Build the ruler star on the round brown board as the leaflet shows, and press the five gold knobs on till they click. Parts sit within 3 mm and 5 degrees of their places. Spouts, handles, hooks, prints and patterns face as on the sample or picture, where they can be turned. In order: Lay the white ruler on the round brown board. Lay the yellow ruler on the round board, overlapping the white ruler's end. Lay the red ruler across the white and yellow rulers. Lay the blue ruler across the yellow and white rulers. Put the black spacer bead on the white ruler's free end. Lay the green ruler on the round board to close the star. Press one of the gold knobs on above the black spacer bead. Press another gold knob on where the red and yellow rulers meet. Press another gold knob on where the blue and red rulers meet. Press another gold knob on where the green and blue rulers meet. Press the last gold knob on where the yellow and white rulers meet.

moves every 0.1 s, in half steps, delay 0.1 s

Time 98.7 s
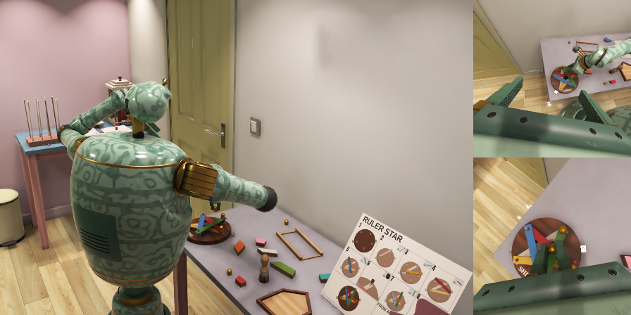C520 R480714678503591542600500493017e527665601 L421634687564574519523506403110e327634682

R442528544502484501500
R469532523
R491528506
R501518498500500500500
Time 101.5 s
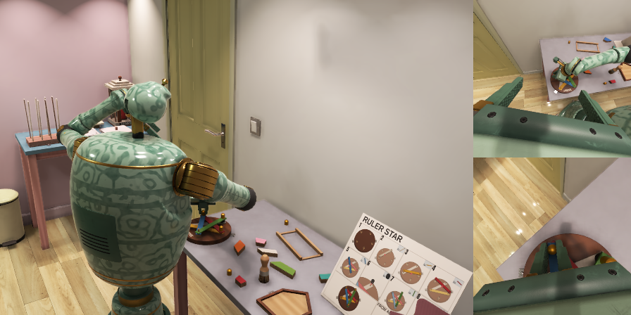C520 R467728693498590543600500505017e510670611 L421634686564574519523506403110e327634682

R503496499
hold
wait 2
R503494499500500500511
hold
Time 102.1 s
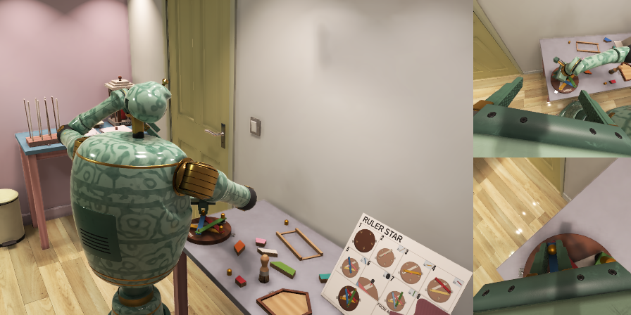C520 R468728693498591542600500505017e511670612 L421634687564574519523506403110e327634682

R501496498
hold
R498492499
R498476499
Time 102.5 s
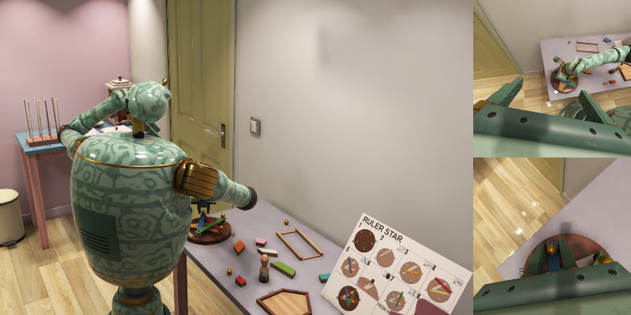C520 R468728693498591542600500505028e511670611 L422634687564574519522506403110e327634682

R513456498500502500500
R536438499500508500500
R567440499503512499508
R595462498503518499500
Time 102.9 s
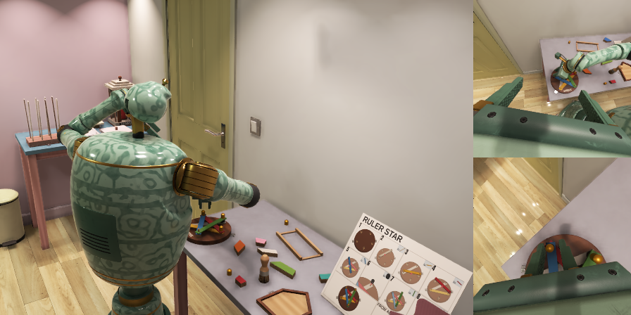C520 R471719693499591542600500502028e515666611 L421634687564574519522506403110e327634682

R613486496503522499500
R620496496503522499500
R618498495504522500500
R618498495504522500500
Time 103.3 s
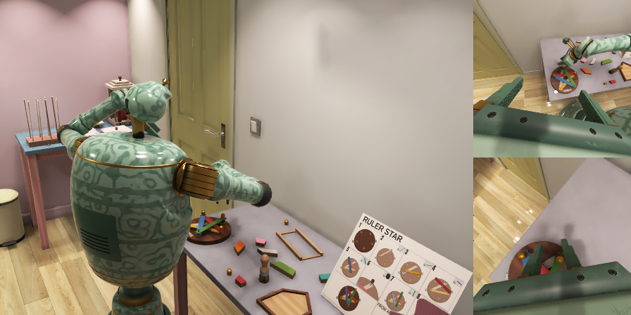C520 R493714692505590544599500488036e525663605 L422634687564574519522506403110e327634682

R620500496504524498500
R619500498504524498500
R617500497504522498500
R618498495504522498500
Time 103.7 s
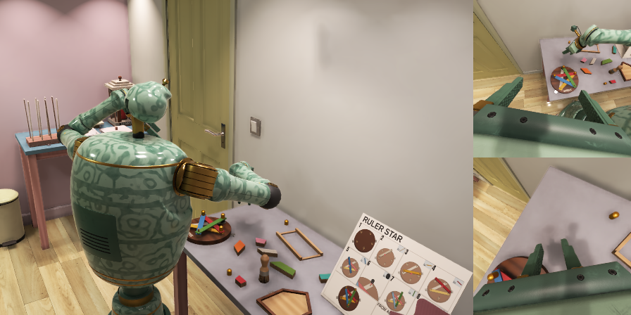C520 R518714691513588545596500472036e532661598 L421634687564574519523506403110e327634682

R618498495504524498500
R618498495504524498500
R617506497504522498500
R611522495504520498500
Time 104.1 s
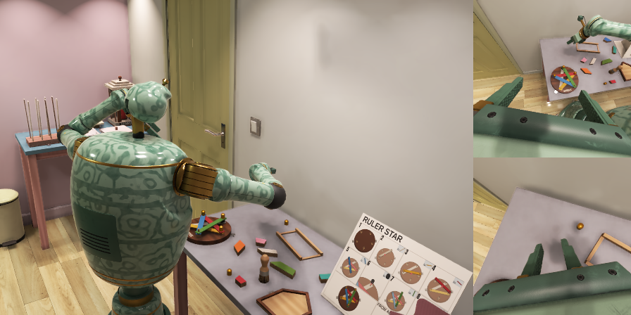C520 R543714690522587544590500456036e535659594 L421634687564574519523506403110e327634682

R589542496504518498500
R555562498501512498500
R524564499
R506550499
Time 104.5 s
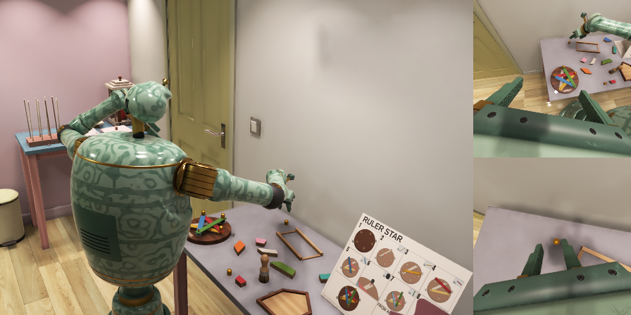C520 R562722689528586543584500445036e533661596 L422634687564574519523506403110e327634682

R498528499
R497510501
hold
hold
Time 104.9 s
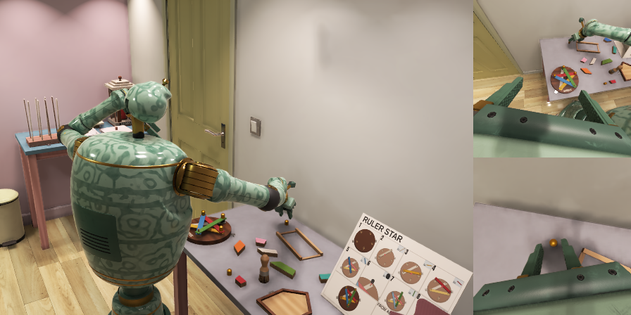C520 R563729689528586543584500445036e530663598 L422634687564574519523506403110e327634682

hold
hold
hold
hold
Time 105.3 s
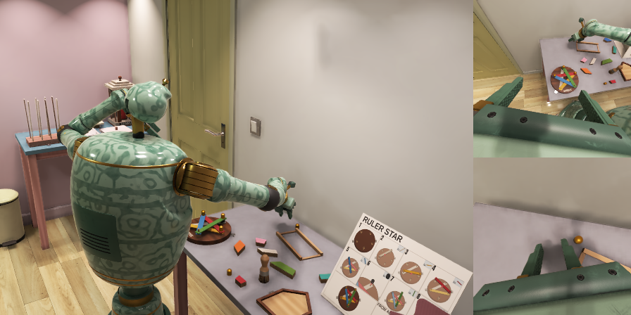C520 R563729689528586543584500445036e530663598 L422634687564574519522506403110e327634682

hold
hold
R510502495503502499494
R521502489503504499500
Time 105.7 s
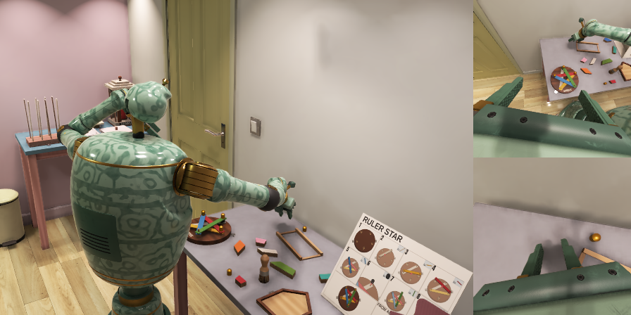C520 R563729689528586543584500445036e530663598 L421634687564574519523506403110e327634682

R530504486504506498500
R534504483504506498500
R537506483504506498500
R537504483504504498500
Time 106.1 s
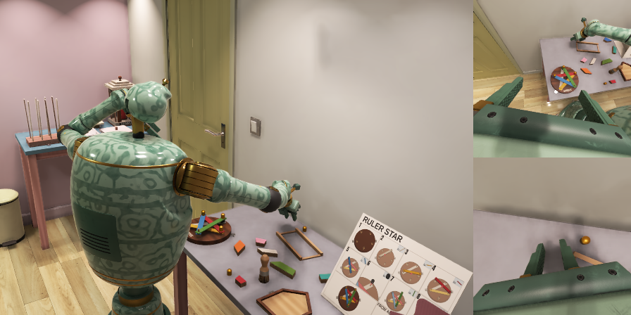C520 R569730686531584544581500442030e532664596 L422634687564574519523506403110e327634682

R535506484504504498500
R533510485504506498500
R521522489
R510530495
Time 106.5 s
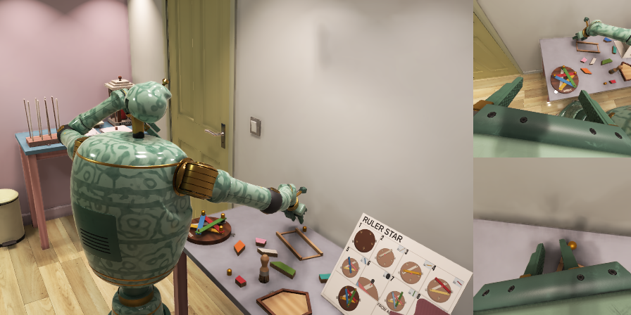C520 R576733683534583545579500439030e532664595 L422634687564574519523506403110e327634682

R504528498
R499524497
R500518500
hold
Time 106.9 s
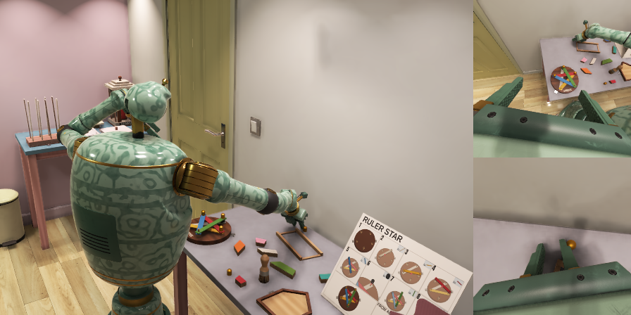C520 R577738683534583544579500439030e529666597 L422634687564574519523506403110e327634682

hold
R498496499500500500470
hold
hold
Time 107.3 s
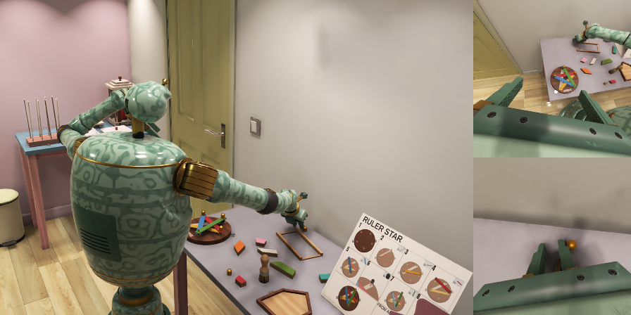C520 R577738683534583544579500439009e529666597 L421634687564574519523506403110e327634682

hold
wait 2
R500490500
R498478499500500500540
R497464493500500500540
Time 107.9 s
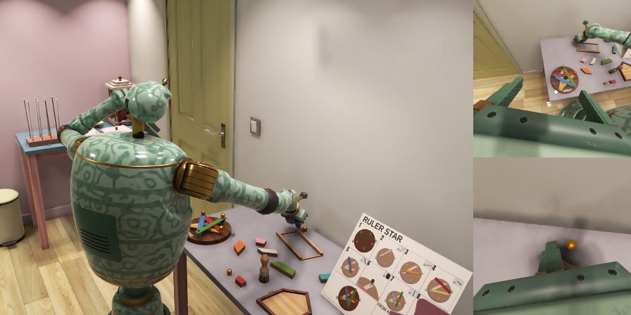C520 R577738683534583544579500439000e530666597 L422634687564574519523506403110e327634682

R493458489500500500525
R491466485
R491480488
R495492492
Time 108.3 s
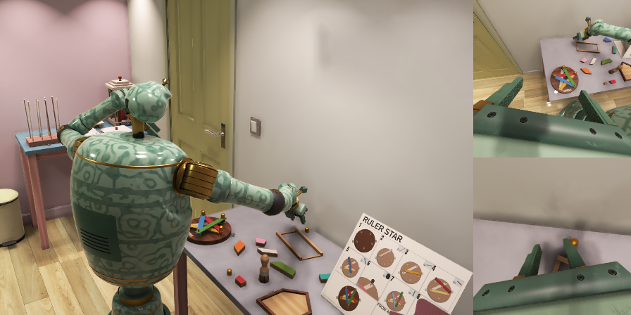C520 R576730681534583545579500439044e535664591 L422634687564574519522506403110e327634682

hold
hold
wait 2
R509500494500506500492
R520502486501512498500
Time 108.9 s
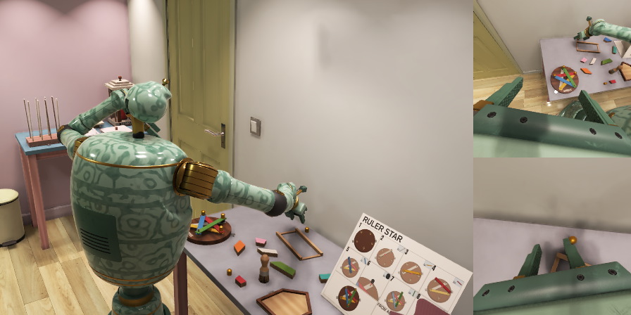C520 R575729680534583544579500439044e536664589 L421634687564574519523506403110e327634682

R535504477502520497500
R543504472504524498500
R535502477504522498500
R524502484501514498500
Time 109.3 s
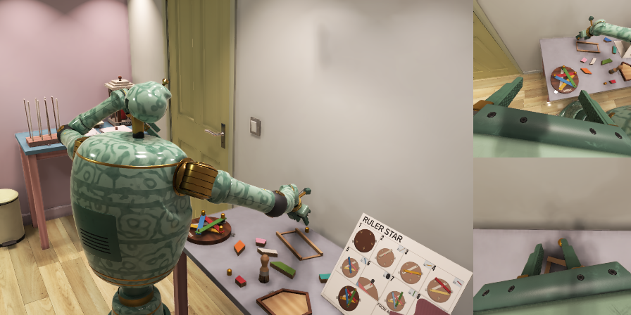C520 R581730676541582541571500429036e536664588 L422634687564574519523506403110e327634682

hold
hold
hold
hold
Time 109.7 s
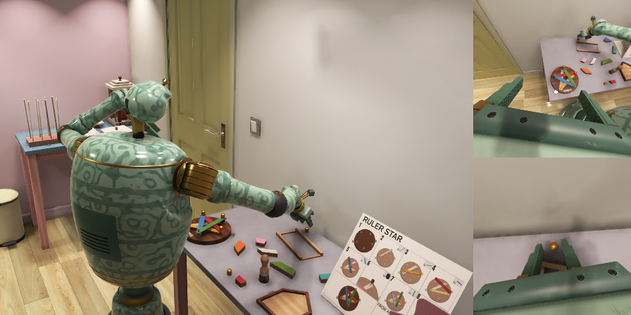C520 R584730674544581539566500425036e536664588 L422634687564574519523506403110e327634682

hold
R505506503501502498494
R510516506
R507526507
R506530506
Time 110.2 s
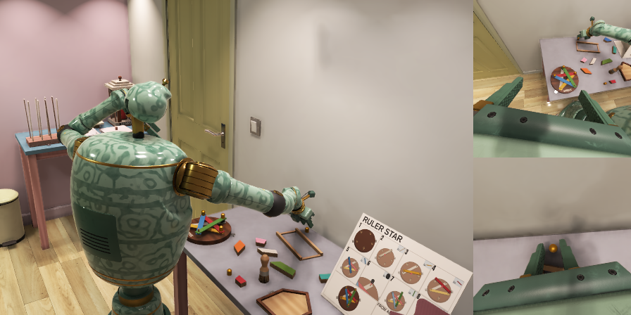C520 R586733675545581539566500424030e535665590 L421634687564574519523506403110e327634682

R503528502
R501518498
R499508497
R501502498
